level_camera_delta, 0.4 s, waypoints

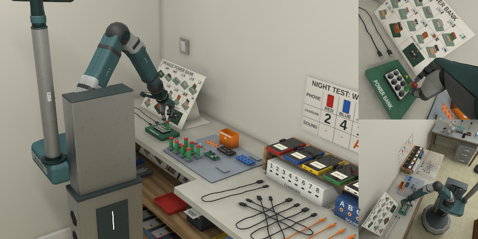R -55 876 2131, -2 100 -2, 61 2 79, 10, tips 15 30 124, 16 65 125, 7 44 66. Base. Camera 960, 0 38 93, 100 0 0

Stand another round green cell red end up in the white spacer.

R500491500500500500503t500498500i500502500m500500507
